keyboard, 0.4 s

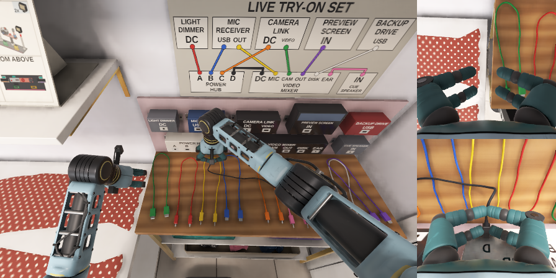R 13 602 418, 0 100 6, -100 0 0, 0, tips 19 -5 109, 19 6 108, -19 11 108, -19 -12 108. L -270 565 304, 0 93 37, 100 0 0, 28, tips 19 22 109, 19 -22 109, -19 -22 109, -19 22 109. Base. Head 0 49. Camera 671, 0 75 66, 100 0 0

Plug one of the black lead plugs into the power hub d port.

R> r8 s1 i1 z25 thumb 0 -26 8 index 0 29 12 middle 0 24 12 ring 0 -23 13 L> x1
